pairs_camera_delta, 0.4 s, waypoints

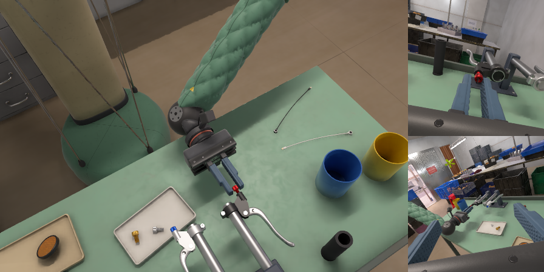R -499 -13 574, 96 23 -13, -26 91 -33, 110. L 63 105 724, 51 72 -48, -86 46 -22, 16. Camera 777, -6 -52 -85

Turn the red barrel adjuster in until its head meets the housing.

R: position x=+1 y=+0 z=+0 rotation rx=-0.1 ry=+0.0 rz=+0.0 | L: position x=-3 y=-7 z=-14 rotation rx=+0.1 ry=-0.1 rz=-0.1 grip=-1
